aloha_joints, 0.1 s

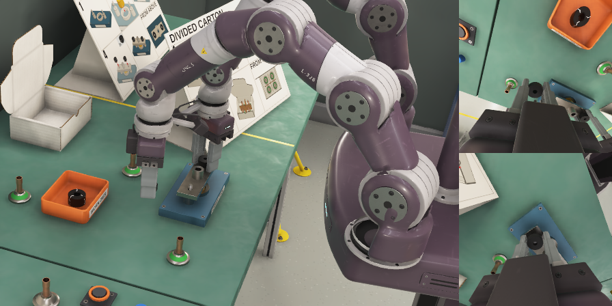R joints -3 18 37 101 0 24 127, 403 -173 64, 0 0 -100, -83 56 0, 32. L joints -21 34 21 79 -1 46 31, 487 23 111, 0 1 -100, 15 -99 -1, 28. Torso joints 703. Base. Camera 276 1213 948, 5 -85 -52, -98 -13 12
[-0.374, 0.596, 0.365, 1.383, -0.010, 0.802, 0.534, 0.30, -0.051, 0.315, 0.638, 1.763, -0.007, 0.426, 2.221, 0.34, 0.703, 0.000, 0.000, 0.000]

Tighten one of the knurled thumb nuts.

[-0.374, 0.596, 0.365, 1.383, -0.010, 0.802, 0.534, 0.20, -0.046, 0.315, 0.638, 1.764, -0.005, 0.427, 2.215, 0.34, 0.703, 0.000, 0.000, 0.000]
